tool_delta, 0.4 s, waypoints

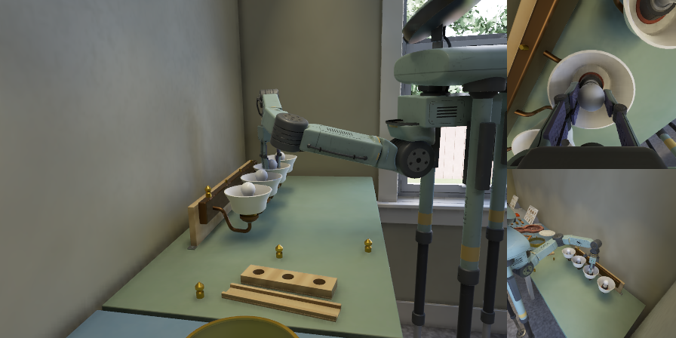R 56 295 1456, 0 100 0, 93 0 37, 40. Base. Camera 454, -1 21 98, 100 5 0

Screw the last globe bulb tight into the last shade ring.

R500498500501500514495 B500500500
